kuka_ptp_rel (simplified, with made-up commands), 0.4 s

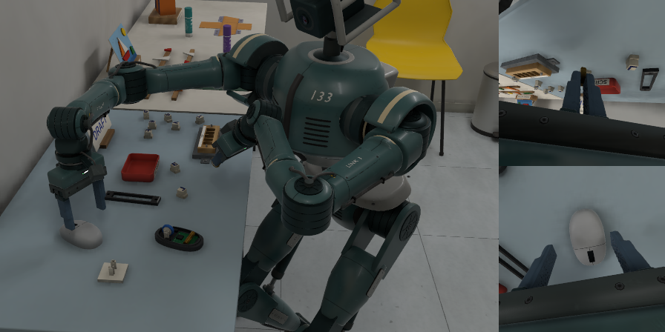R joints 88 28 -79 69 -92 97 -64, 569 -172 845, -2 6 -100, 97 25 0, 76. L joints 86 7 -87 130 -118 64 -137, 228 -146 860, 7 -64 -77, 100 10 1, 6. Torso joints 243. Base. Camera 1014 803 1585, -58 -63 -52, -74 67 3

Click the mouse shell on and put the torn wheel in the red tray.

R: PTP_REL {A1 -0.63, A2 -0.40, A3 -0.20, A4 -2.60, A5 -0.36, A6 -0.93, A7 -1.22}
L: GRIP(0.0)
